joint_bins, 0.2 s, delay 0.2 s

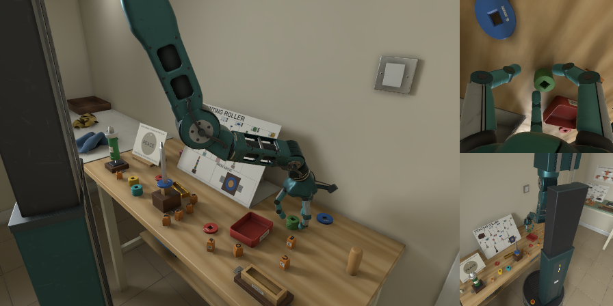R joints 9 12 63 25 -40 139, 490 -38 809, 0 0 -100, -96 -29 0, 61, tips 0 -39 152, 34 20 152, -33 19 153. Torso joints 836. Base. Camera -21 -596 1351, 41 82 -41, 90 -44 2

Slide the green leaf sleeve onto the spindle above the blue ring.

128 128 128 128 128 128 107 128 128 128 128 128 128 128 128 128 128 128 128 128
